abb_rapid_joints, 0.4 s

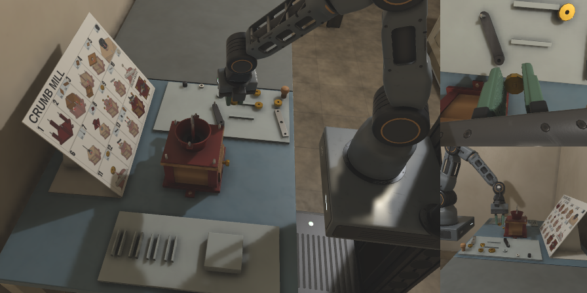R joints 10 14 122 -24 39 83, 439 -118 121, 7 -27 -96, -97 -26 0, 23. Torso joints 520. Base. Camera 399 614 782, 7 -64 -77, -99 -12 2
MoveAbsJ [10.4,14.2,121.9,-24.0,39.2,82.6], vmax, fine, tool0;
g_MoveTo 23.0;
Set_torso [520.3];
Set_base [0.0,0.0,0.0];

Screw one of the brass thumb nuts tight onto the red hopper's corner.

MoveAbsJ [-1.7,10.6,118.8,-21.3,44.5,75.5], vmax, fine, tool0;
g_MoveTo 0.0;
